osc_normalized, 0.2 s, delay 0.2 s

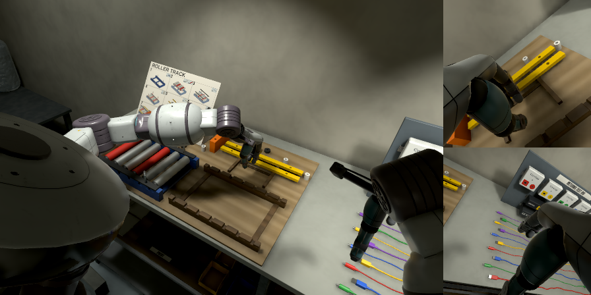R 635 -256 320, 0 0 -100, 100 0 0, 119, tips 21 -14 152, 30 130 154, 6 130 155. L 833 228 106, 2 -1 -100, -100 -7 -2, 24, tips 21 -36 153, 30 -80 155, 6 -80 154. Base. Camera 128 -288 795, 59 56 -59, 72 -70 6

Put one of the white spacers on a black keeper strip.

[0.000, 0.000, 0.000, 0.000, 0.000, 0.000, -1.00, 0.000, 0.000, 0.000, 0.000, 0.000, 0.000, 0.000, 0.000, 0.000, 0.227, -0.198, -0.012, 0.002, 0.009, -0.020, 0.59, 0.000, 0.000, 0.000, 0.000, 0.000, 0.000, 0.000, 0.000, 0.000, 0.000, 0.000, 0.000]
